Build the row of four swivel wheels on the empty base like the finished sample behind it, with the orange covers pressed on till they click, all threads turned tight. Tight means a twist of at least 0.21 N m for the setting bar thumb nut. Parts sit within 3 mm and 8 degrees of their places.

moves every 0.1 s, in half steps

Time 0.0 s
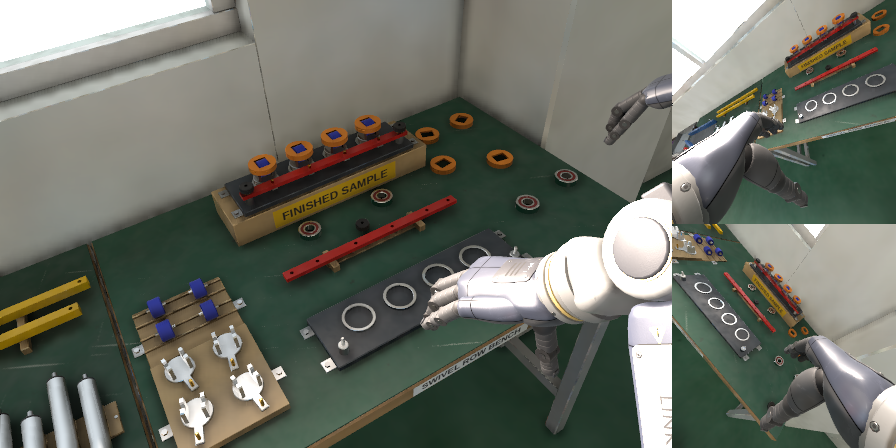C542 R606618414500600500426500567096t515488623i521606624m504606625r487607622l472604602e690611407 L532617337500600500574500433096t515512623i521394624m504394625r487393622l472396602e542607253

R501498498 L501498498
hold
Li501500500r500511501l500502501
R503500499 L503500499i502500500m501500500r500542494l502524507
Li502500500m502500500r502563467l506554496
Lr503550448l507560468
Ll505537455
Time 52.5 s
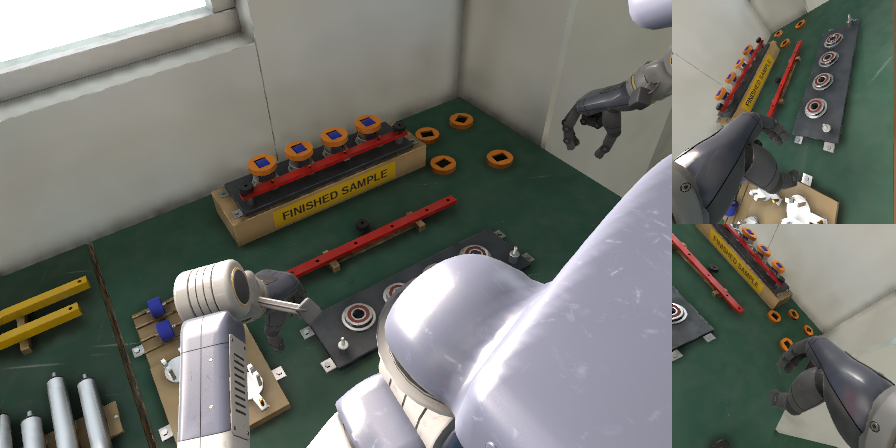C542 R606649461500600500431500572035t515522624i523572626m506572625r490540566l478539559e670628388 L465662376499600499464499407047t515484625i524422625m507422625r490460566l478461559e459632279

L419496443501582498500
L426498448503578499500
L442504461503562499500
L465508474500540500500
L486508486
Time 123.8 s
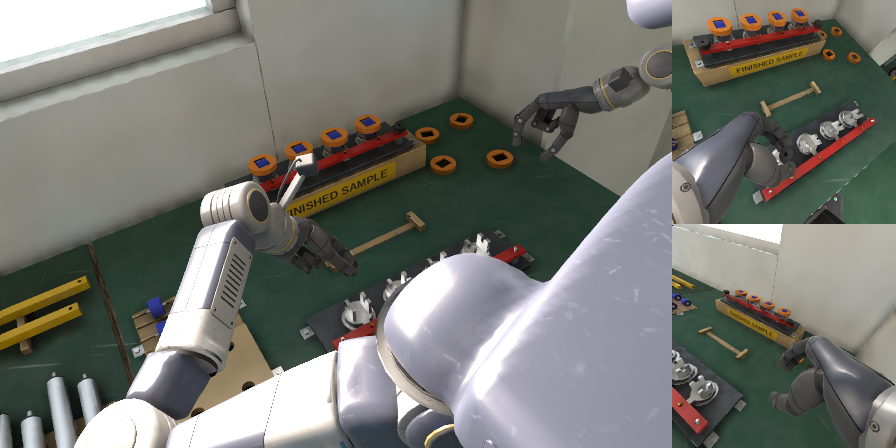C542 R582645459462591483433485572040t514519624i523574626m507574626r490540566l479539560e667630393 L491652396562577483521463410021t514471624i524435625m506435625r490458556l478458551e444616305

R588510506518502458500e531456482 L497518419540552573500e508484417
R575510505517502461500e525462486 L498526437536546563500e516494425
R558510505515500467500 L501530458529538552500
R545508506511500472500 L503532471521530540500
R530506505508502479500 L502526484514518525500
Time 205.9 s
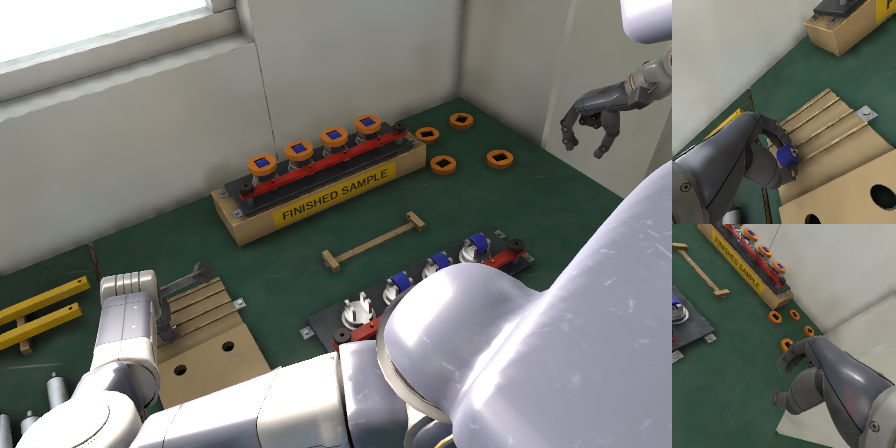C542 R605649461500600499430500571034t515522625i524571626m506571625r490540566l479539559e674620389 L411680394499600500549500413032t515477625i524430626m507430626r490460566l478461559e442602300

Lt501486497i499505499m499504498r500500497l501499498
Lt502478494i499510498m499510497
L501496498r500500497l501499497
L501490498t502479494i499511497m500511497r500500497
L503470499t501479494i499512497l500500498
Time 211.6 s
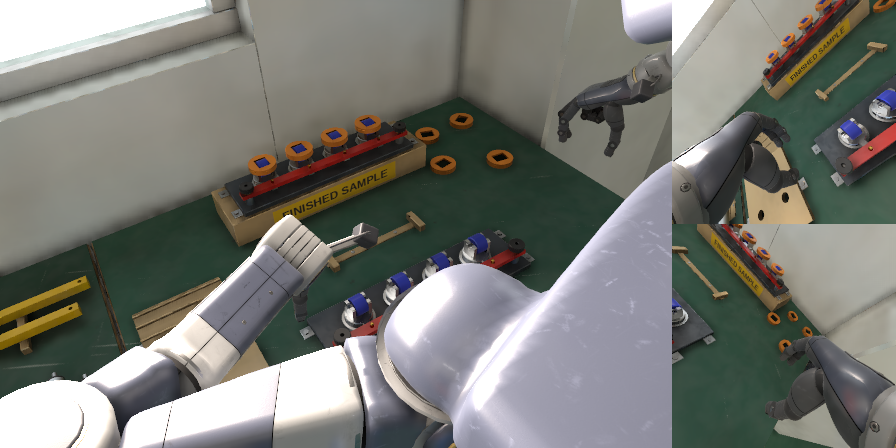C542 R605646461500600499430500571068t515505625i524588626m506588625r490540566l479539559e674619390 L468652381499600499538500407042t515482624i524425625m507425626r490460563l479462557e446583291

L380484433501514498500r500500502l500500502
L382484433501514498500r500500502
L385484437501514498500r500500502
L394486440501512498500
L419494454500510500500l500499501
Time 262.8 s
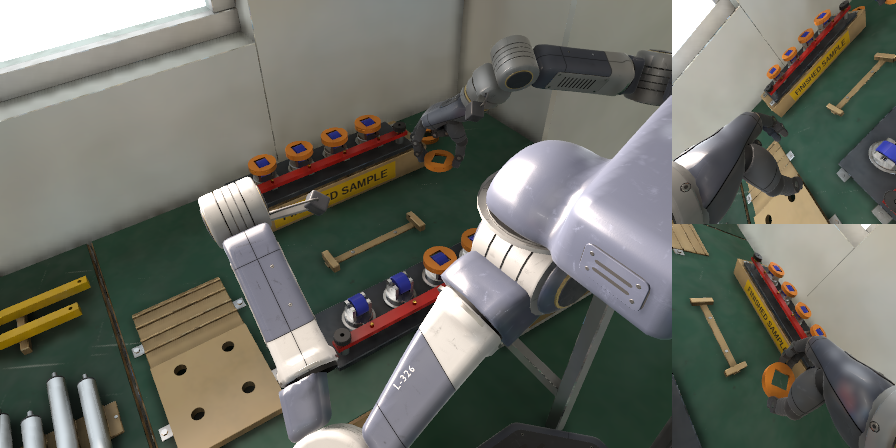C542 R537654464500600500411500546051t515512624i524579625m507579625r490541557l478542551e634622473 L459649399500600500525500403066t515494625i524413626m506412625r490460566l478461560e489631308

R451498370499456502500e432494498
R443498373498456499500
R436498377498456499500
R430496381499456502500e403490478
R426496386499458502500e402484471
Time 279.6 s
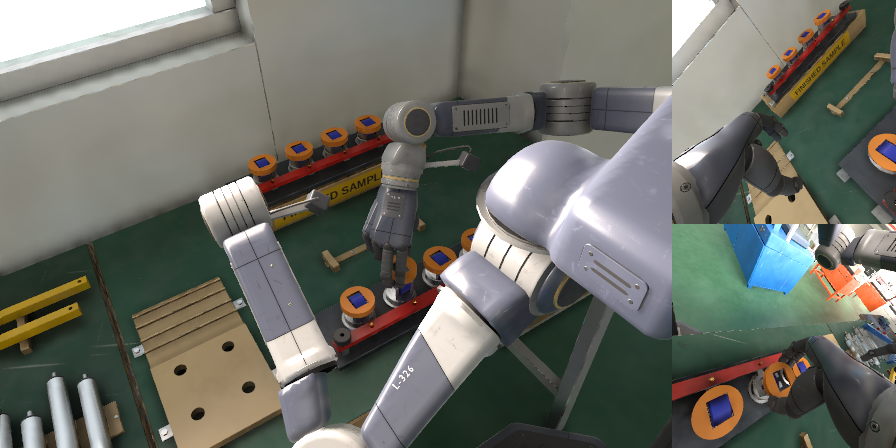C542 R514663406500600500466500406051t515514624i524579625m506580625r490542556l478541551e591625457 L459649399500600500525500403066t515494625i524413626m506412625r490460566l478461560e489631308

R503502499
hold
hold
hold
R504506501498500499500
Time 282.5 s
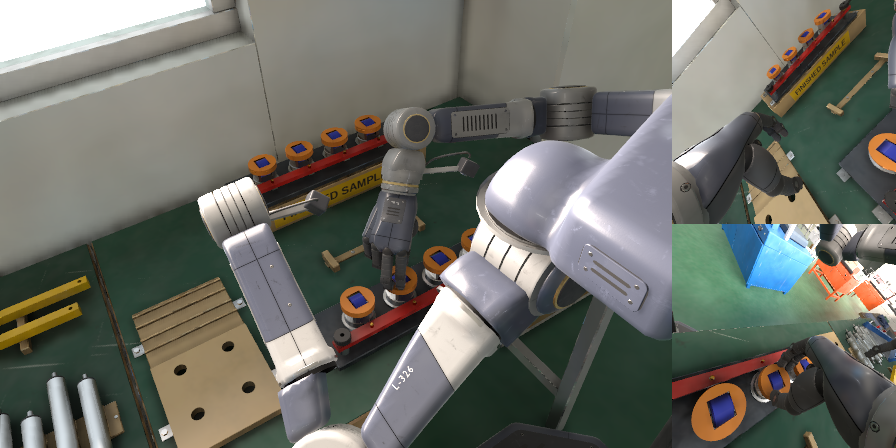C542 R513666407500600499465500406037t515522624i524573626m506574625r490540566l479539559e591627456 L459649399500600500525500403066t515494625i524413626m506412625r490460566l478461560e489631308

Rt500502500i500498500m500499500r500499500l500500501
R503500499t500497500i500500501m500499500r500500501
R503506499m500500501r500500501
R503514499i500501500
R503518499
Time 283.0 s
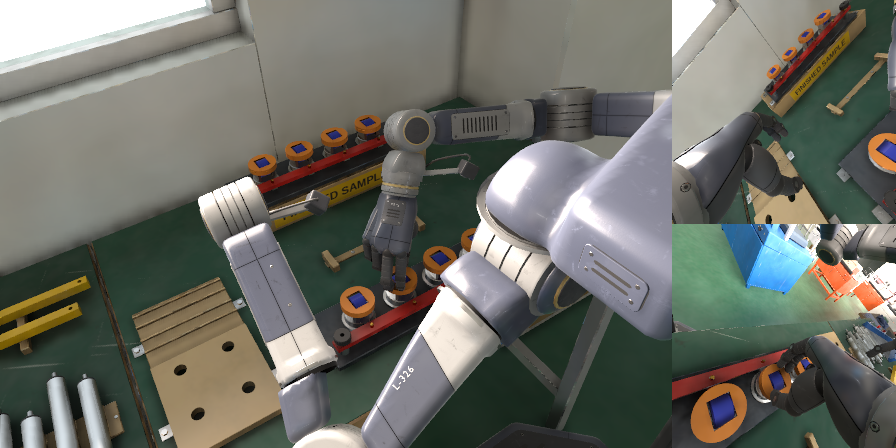C542 R513667406500600499465499406035t515522624i524572625m506572625r490540566l478539560e592628456 L459649399500600500525500403066t515494625i524413626m506412625r490460566l478461560e489631308

R504524500t500499501
R504532501e503506499
R504538501
R504538501
R506536502t500494501i500507500m500506501
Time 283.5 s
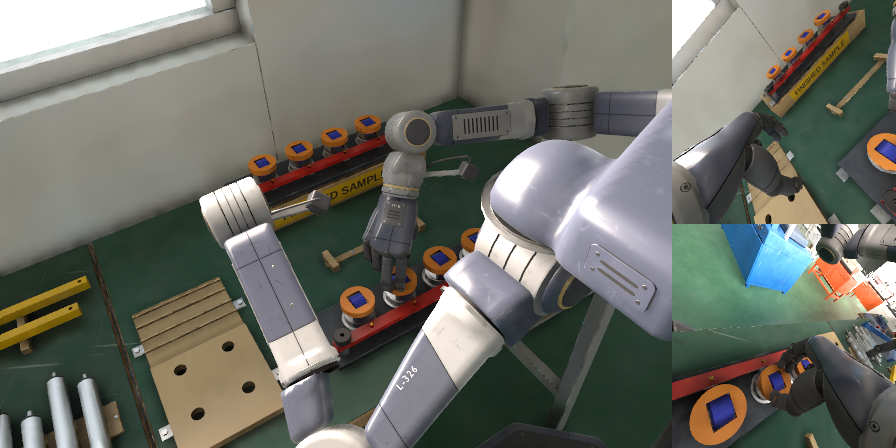C542 R513668406499600500465499406035t515521624i524571625m506571625r490540566l478539560e591627456 L460649399500600500525500403066t515494625i524413626m506412625r490460566l478461560e489631309

R506516502t500484500i500518500m500517500
R507498503t500481500i499521500m500521500
R506494502t501478500i500514500m501520500
Rt500495500i500501500m500503500
R507494498t500503500i500496500m500496500
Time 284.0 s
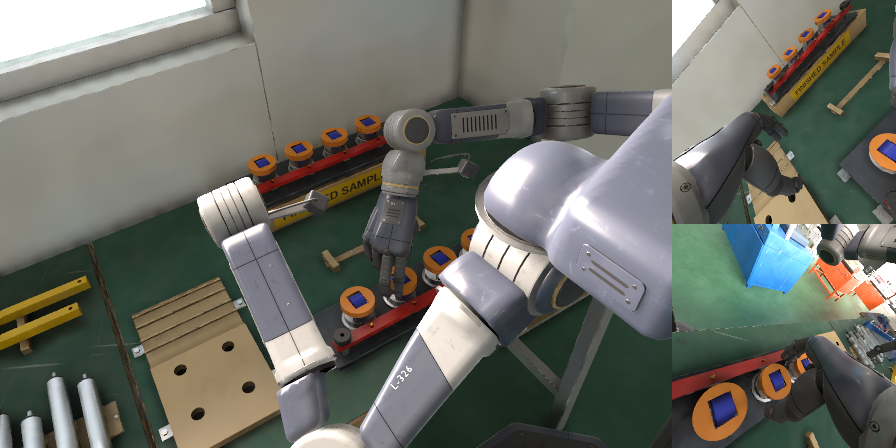C542 R514667407500600500465500406072t515503624i524589625m506591625r490540566l478539560e592627456 L459649399500600500525500403066t515494625i524413626m506412625r490460566l478461560e489631309

R505496498500500500500i500496500m500494500
Rm500497500
hold
R502508501
R503514499t500505500i500495500m500496500
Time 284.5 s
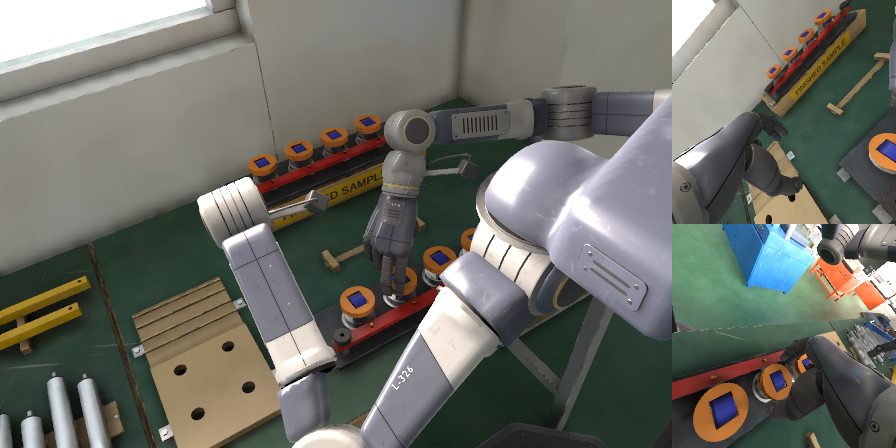C542 R514668407501600500465500406065t515507624i523586625m506587625r490540566l478539560e592627456 L459649399500600500525500403066t515494625i524413626m506412625r490460566l478461560e489631308

R503514499t500511500m500490500
R503510499t500505500i500494500m500495500
Rt500504500i500495500m500499500
Rt500499500i500495500m500501500
Rt500504500i500499500m500497500l501500499
Rt501512499i500495500m500493499r500500497l501500498
R504498501t501521497i499492499m500490498l501500497
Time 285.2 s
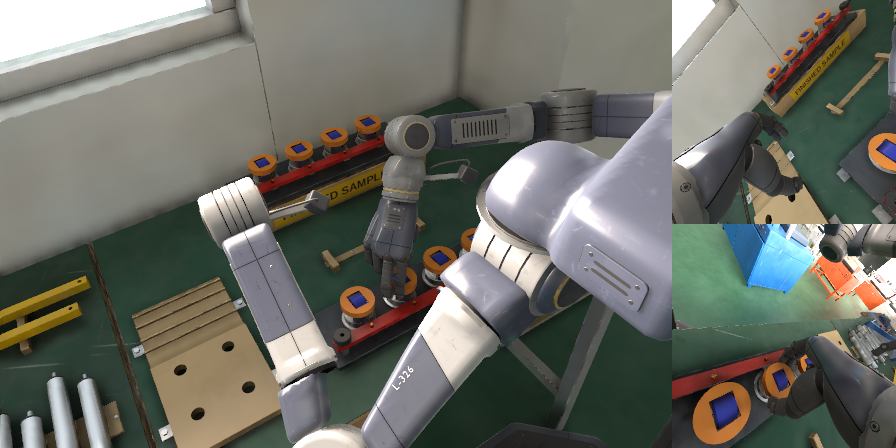C542 R514670406501600500465500406053t515513624i524580625m506581625r490540566l479539559e592628456 L459649399500600500525500403066t515494625i524413626m506412625r490460566l478461560e489631308

R504496500t501521497i499490499r500500497
R503494499t501521497i499489499m500489498r500500497l501500497
R503496499r500500497
Rr500500497l500500498
Rr500500497l500500498
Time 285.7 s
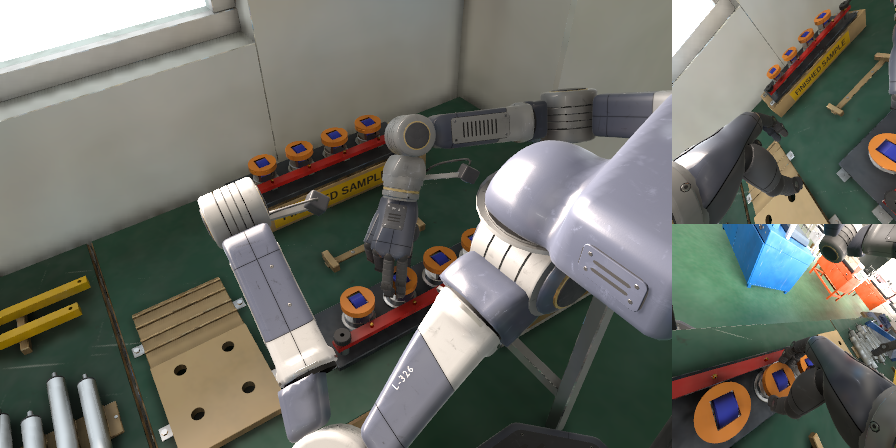C542 R514670407501600500465500406051t515514624i524580625m506581625r490540561l479539555e592628456 L459649399500600500525500403066t515494625i524413626m506412625r490460566l478461560e489631308

hold
Rr500501497l500501498
Rt501516498i499492499m500492499r500501499
Rt500505500i500497500m500497500r500500501l501500500
R503500499t500499500i500501500m500501500l500499501
Rt500498500i500502500m500502500
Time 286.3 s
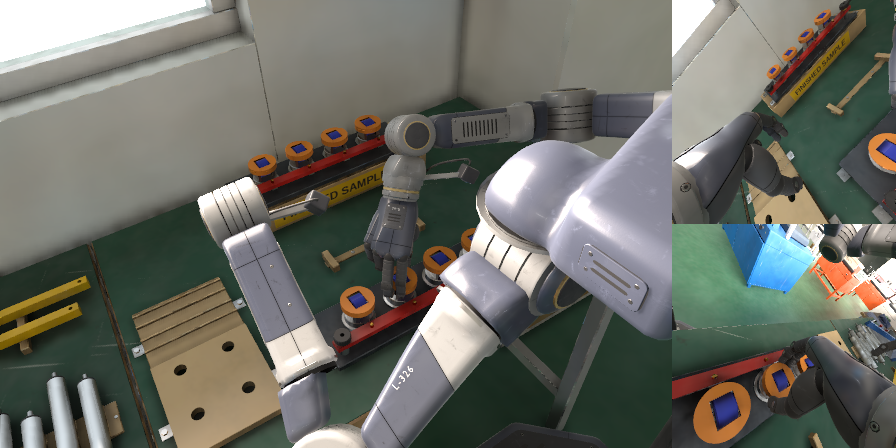C542 R514670406501600500465500406053t515513625i524580626m506582626r491540559l479540553e592628456 L459649399500600500525500403066t515494625i524413626m506412625r490460566l478461560e489631308

R503496499t500497500i500504500m500503500
R503470499t500496500i500504500m500504500
R507438498t500495500i500504500m500504500r500500502l500500502e494470510
R532408495t500497500m500502500r500500503e506460524
R560392493r500500504e522460532
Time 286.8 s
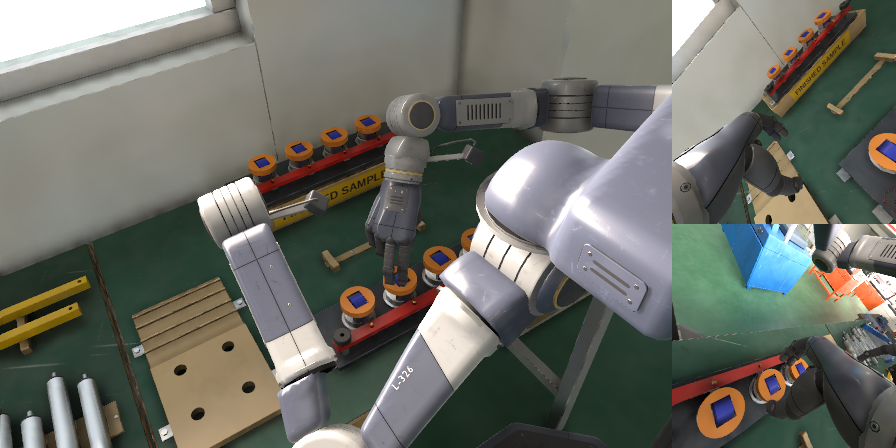C542 R516657406500600500465500406064t515507625i524586625m507587626r491540561l478539555e592623459 L459649399500600500525500403066t515494625i524413626m506412625r490460566l478461560e489631308

R586398488r499501503l500500502e538470536
R599414487r499501503e545478534
R586442488r500500502e539486526
R562466489r500500502l501500502
R533486493
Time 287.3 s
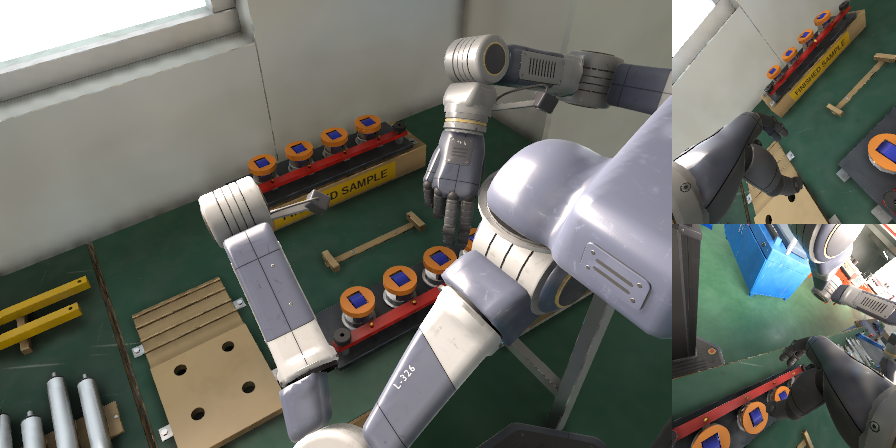C542 R538638403500600500465500406064t515507625i524586625m507587626r490540565l478539557e603618467 L459649399500600500525500403066t515494625i524413626m506412625r490460566l478461560e489631308

hold
Rl500500501
hold
R504498500
hold
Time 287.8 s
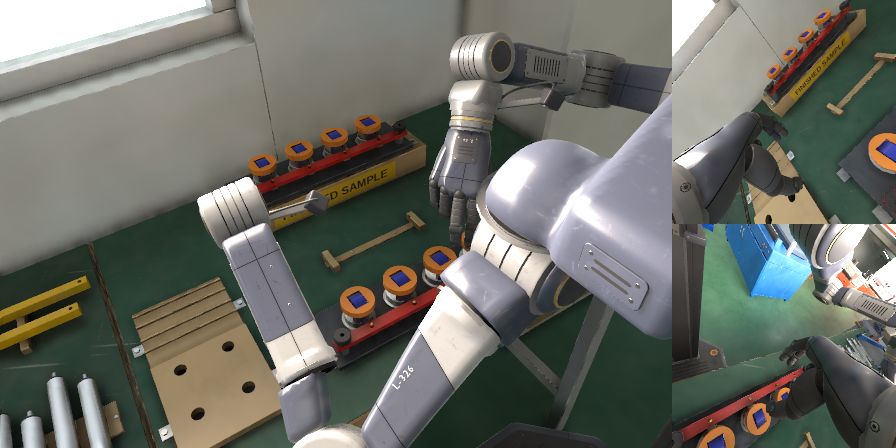C542 R539637403501600500465500406064t515507625i524586625m507587626r490540566l479539559e603618467 L459649399500600500525500403066t515494625i524413626m506412625r490460566l478461560e489631308

hold
hold
hold
hold
hold
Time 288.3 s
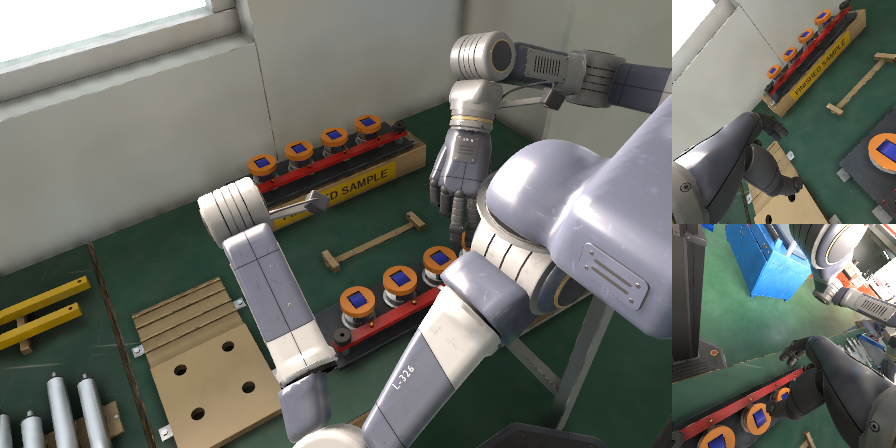C542 R539637403501600500465500406064t515507625i524586625m507587626r490540566l479539559e603618467 L459649399500600500525500403066t515494625i524413626m506412625r490460566l478461560e489631308

hold
hold
hold
hold
hold
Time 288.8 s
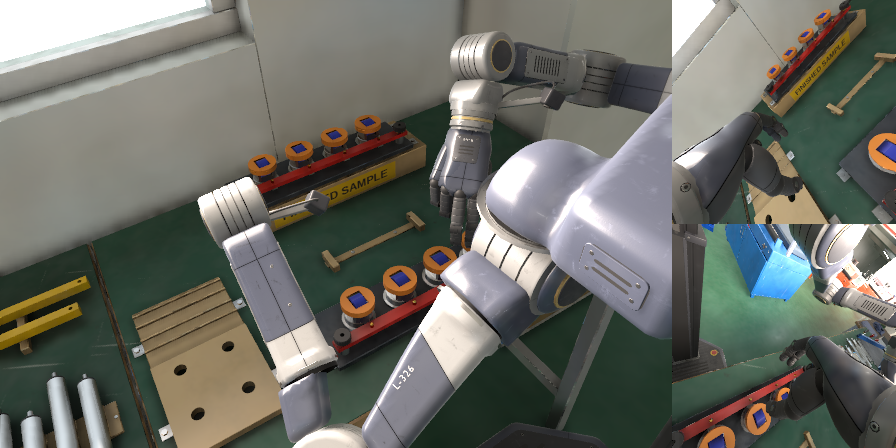C542 R539637403501600500465500406064t515507625i524586625m507587626r490540566l479539559e603618467 L459649399500600500525500403066t515494625i524413626m506412625r490460566l478461560e489631308

done
